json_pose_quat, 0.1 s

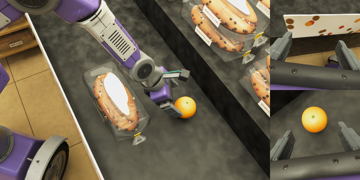R 223 -714 99, 19 -54 -82, -94 -34 0, 94. L 384 37 202, 35 -71 -61, -88 -47 4, 94. Camera -199 -682 805, 50 12 -86, 29 -96 4
{"right": {"position": [0.223, -0.714, 0.099], "rotation": [0.172, 0.780, -0.550, 0.245], "gripper": 0.094}, "left": {"position": [0.384, 0.037, 0.202], "rotation": [0.244, 0.774, -0.454, 0.368], "gripper": 0.094}}

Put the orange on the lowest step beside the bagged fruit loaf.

{"right": {"position": [0.227, -0.722, 0.087]}}
